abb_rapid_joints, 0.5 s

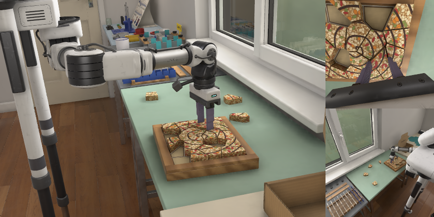R joints 85 95 -94 112 93 -85 15, 645 -223 59, 0 0 -100, -20 98 0, 46. Torso joints 565. Base. Camera 320 -1262 542, 17 92 -37, 98 -21 -7
MoveAbsJ [84.5,94.7,-93.6,111.9,92.8,-85.1,15.3], vmax, fine, tool0;
g_MoveTo 45.6;
Set_torso [564.5];
Set_base [0.0,0.0,0.0];

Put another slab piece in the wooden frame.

MoveAbsJ [84.6,94.9,-93.1,111.9,93.2,-85.4,15.3], vmax, fine, tool0;
g_MoveTo 51.6;
